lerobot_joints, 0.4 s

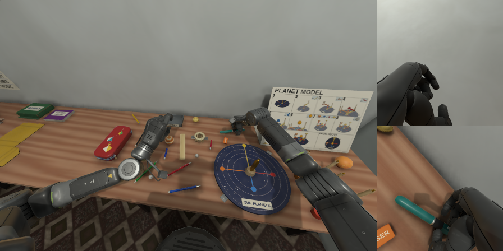R joints 64 22 -49 61 43 -59 11, 686 -172 -1, -1 0 -100, 96 27 -1, 15, tips 17 26 107, 17 68 108, 6 43 74, -10 40 66, -22 40 60. L joints 31 57 -53 128 -66 -41 100, 504 149 195, 92 -24 -30, -24 25 -94, 17, tips 17 -24 106, 17 -70 107, 6 -44 74, -10 -40 66, -22 -39 60. Torso joints 214. Head 9 38. Camera 138 14 553, 70 12 -70, 15 -99 -2
{"right_j1.pos": 63.6, "right_j2.pos": 21.8, "right_j3.pos": -49.1, "right_j4.pos": 60.8, "right_j5.pos": 43.3, "right_j6.pos": -59.4, "right_j7.pos": 11.5, "right_grip.pos": 16, "right_thumb_x.pos": 16.7, "right_thumb_y.pos": 25.5, "right_thumb_z.pos": 106.7, "right_index_x.pos": 17.2, "right_index_y.pos": 68.4, "right_index_z.pos": 107.5, "right_middle_x.pos": 6.2, "right_middle_y.pos": 43.4, "right_middle_z.pos": 74.4, "right_ring_x.pos": -9.8, "right_ring_y.pos": 40.2, "right_ring_z.pos": 66.1, "right_little_x.pos": -21.6, "right_little_y.pos": 39.6, "right_little_z.pos": 59.9, "left_j1.pos": 30.9, "left_j2.pos": 56.7, "left_j3.pos": -53.1, "left_j4.pos": 127.9, "left_j5.pos": -66.2, "left_j6.pos": -41.4, "left_j7.pos": 100.4, "left_grip.pos": 18, "left_thumb_x.pos": 16.7, "left_thumb_y.pos": -24.1, "left_thumb_z.pos": 106.5, "left_index_x.pos": 17.1, "left_index_y.pos": -69.6, "left_index_z.pos": 107.4, "left_middle_x.pos": 6.3, "left_middle_y.pos": -43.6, "left_middle_z.pos": 74.5, "left_ring_x.pos": -9.8, "left_ring_y.pos": -40.2, "left_ring_z.pos": 66.4, "left_little_x.pos": -21.6, "left_little_y.pos": -38.8, "left_little_z.pos": 60.0, "t1.pos": 214.4, "pan.pos": 8.6, "tilt.pos": 37.7}

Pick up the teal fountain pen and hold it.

{"right_j1.pos": 62.3, "right_j2.pos": 21.1, "right_j3.pos": -49.2, "right_j4.pos": 58.8, "right_j5.pos": 42.8, "right_j6.pos": -56.9, "right_j7.pos": 10.7, "right_grip.pos": 16, "right_thumb_x.pos": 16.7, "right_thumb_y.pos": 25.5, "right_thumb_z.pos": 106.7, "right_index_x.pos": 17.0, "right_index_y.pos": 67.7, "right_index_z.pos": 107.7, "right_middle_x.pos": 6.2, "right_middle_y.pos": 43.4, "right_middle_z.pos": 74.2, "right_ring_x.pos": -9.9, "right_ring_y.pos": 40.4, "right_ring_z.pos": 66.6, "right_little_x.pos": -21.4, "right_little_y.pos": 39.6, "right_little_z.pos": 60.0, "left_j1.pos": 30.9, "left_j2.pos": 56.6, "left_j3.pos": -53.1, "left_j4.pos": 127.8, "left_j5.pos": -66.2, "left_j6.pos": -41.3, "left_j7.pos": 100.5, "left_grip.pos": 18, "left_thumb_x.pos": 16.7, "left_thumb_y.pos": -24.3, "left_thumb_z.pos": 105.7, "left_index_x.pos": 17.0, "left_index_y.pos": -69.7, "left_index_z.pos": 107.5, "left_middle_x.pos": 6.0, "left_middle_y.pos": -43.6, "left_middle_z.pos": 75.0, "left_ring_x.pos": -9.9, "left_ring_y.pos": -40.1, "left_ring_z.pos": 65.5, "left_little_x.pos": -21.3, "left_little_y.pos": -38.8, "left_little_z.pos": 60.2, "t1.pos": 214.4, "pan.pos": 8.6, "tilt.pos": 37.7}
